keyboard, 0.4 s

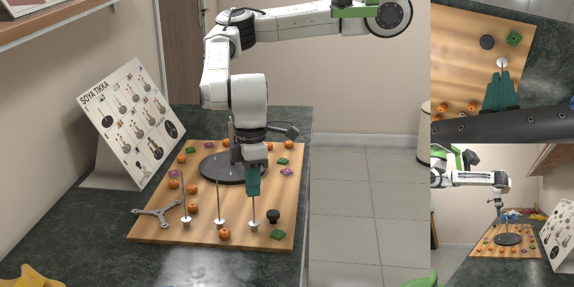R 49 553 986, 0 100 0, 17 0 -99, 3. Base. Camera 1494, -2 41 91, 100 6 0

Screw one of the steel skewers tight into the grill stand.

> d2 r46 w16 q1 x3
